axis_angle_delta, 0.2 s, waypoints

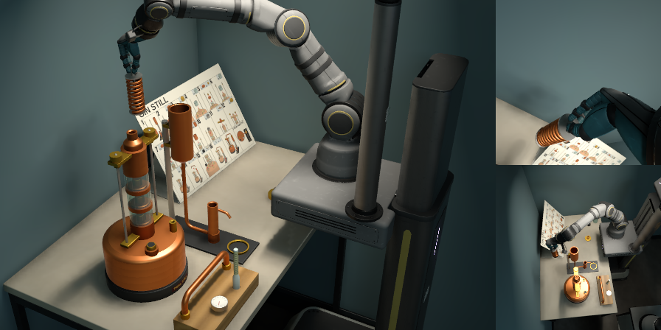R 543 224 1209, 1 1 -100, 96 -27 0, 4, tips 13 28 104, 19 43 105, 3 47 105. Base. Camera -402 1390 1841, 40 -75 -53, -88 -47 0

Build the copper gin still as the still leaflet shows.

position: -4.4 -0.1 5.1; rotation: -0.04 0.06 -1.00 7.8; gripper: 0.0; thumb: 0.2 1.1 -0.4; index: -0.2 -0.7 -0.3; middle: 0.0 -0.5 -0.2
base: 0.0 0.0 0.0
